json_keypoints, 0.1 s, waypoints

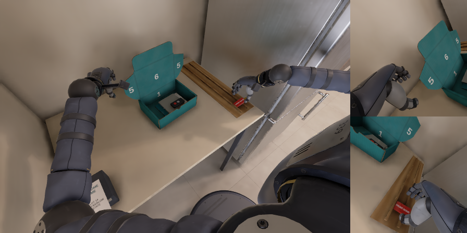R 444 -320 868, 0 0 -100, 100 1 0, 54, tips 15 12 124, 21 81 126, 4 81 125, -13 82 121, -27 83 109. L 700 189 1022, 33 -21 -92, -83 40 -39, 59, tips 15 -10 125, 21 -83 125, 4 -84 125, -12 -84 121, -27 -86 109. Base. Camera 145 273 1474, 51 -34 -79, -58 -81 -2
{"right": {"points": [443.5, -320.3, 988.4, 407.1, -320.3, 868.2, 481.0, -319.9, 868.5], "thumb": [15.3, 12.2, 124.4], "index": [21.1, 81.2, 125.5], "middle": [3.9, 81.1, 125.5], "ring": [-12.7, 82.0, 121.3], "little": [-27.1, 83.3, 108.7]}, "left": {"points": [659.8, 213.9, 1132.2, 667.2, 205.0, 1006.4, 732.5, 173.1, 1037.2], "thumb": [15.0, -9.6, 124.6], "index": [21.2, -83.4, 125.2], "middle": [4.4, -83.7, 125.2], "ring": [-12.3, -83.8, 121.5], "little": [-27.2, -85.7, 108.8]}, "base": [0.0, 0.0, 0.000]}

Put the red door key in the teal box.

{"right": {"points": [444.0, -319.3, 965.2, 407.3, -319.2, 845.1, 481.6, -319.1, 845.4], "thumb": [15.5, 12.5, 124.5], "index": [21.0, 81.1, 125.4], "middle": [3.9, 81.8, 124.8], "ring": [-12.6, 82.2, 121.1]}, "left": {"points": [659.4, 214.1, 1131.5, 666.8, 205.2, 1005.7, 732.1, 173.3, 1036.6], "thumb": [15.7, -9.9, 124.2], "index": [21.2, -82.9, 124.9], "middle": [4.3, -83.5, 125.2], "ring": [-13.0, -83.5, 121.7], "little": [-27.2, -85.9, 108.8]}, "base": [0.2, 0.0, 0.000]}
